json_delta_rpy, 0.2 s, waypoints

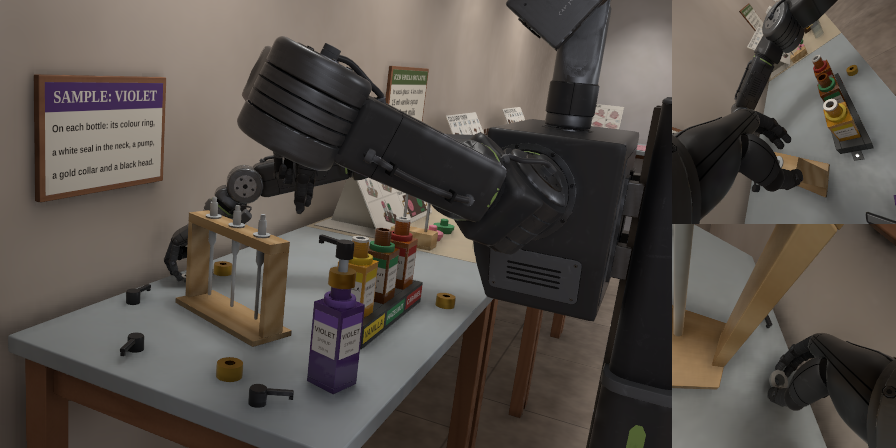R 687 4 821, 0 0 -100, 76 65 0, 21, tips 13 22 104, 20 56 105, 5 56 105, -8 34 51, -18 33 46. L 393 124 1032, 0 0 -100, -44 90 0, 37, tips 12 -15 104, 20 -64 106, 6 -64 105, -9 -34 55, -18 -33 50. Base. Camera -80 998 1249, 42 -88 -24, -89 -45 9

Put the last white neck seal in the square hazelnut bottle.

{"right": {"position": {"x": -0.2, "y": -0.3, "z": 46.0}, "rotation": {"roll": 0.0, "pitch": 0.1, "yaw": 2.0}, "grip": 0.08, "thumb": {"thumb_x": -0.4, "thumb_y": 5.2, "thumb_z": -0.9}, "index": {"index_x": 0.3, "index_y": -2.8, "index_z": -0.8}, "middle": {"middle_x": 0.0, "middle_y": -2.9, "middle_z": -0.8}, "ring": {"ring_x": 0.0, "ring_y": 1.0, "ring_z": -2.0}, "little": {"little_x": 0.0, "little_y": 1.0, "little_z": -1.0}}, "left": {"position": {"x": -0.3, "y": -0.1, "z": 0.2}, "grip": 0.45, "thumb": {"thumb_x": 0.1, "thumb_y": 0.1, "thumb_z": 0.0}, "index": {"index_x": 0.0, "index_y": -0.1, "index_z": 0.0}, "ring": {"ring_x": -0.1, "ring_y": 0.0, "ring_z": -0.1}, "little": {"little_x": 0.5, "little_y": -0.1, "little_z": -0.3}}, "base": {"forward": -0.1, "left": -0.1, "turn_left": 0.0}}
